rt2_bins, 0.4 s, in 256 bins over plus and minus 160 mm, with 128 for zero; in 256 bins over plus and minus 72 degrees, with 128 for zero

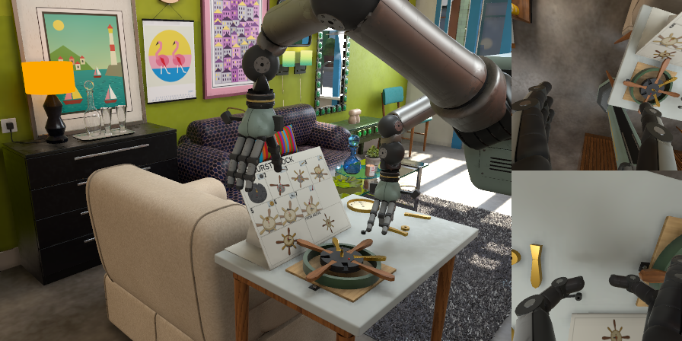R 406 -180 65, -6 10 -99, -14 98 11, 33, tips 0 -26 129, 23 103 129, 0 24 130, -23 103 129. L 478 365 351, 0 0 -100, 9 -100 0, 126, tips 0 76 145, 23 -74 147, 0 -74 147, -23 -74 147. Base. Camera -108 1091 640, 61 -74 -29, -77 -64 1

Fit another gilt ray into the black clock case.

0 145 56 109 126 125 104 189 128 128 128 128 128 128 128 128 128 128 128 128 128 127 128 128 128 128 0 128 128 128 128 128 128 128 128 128 128 128 128 128 128 128
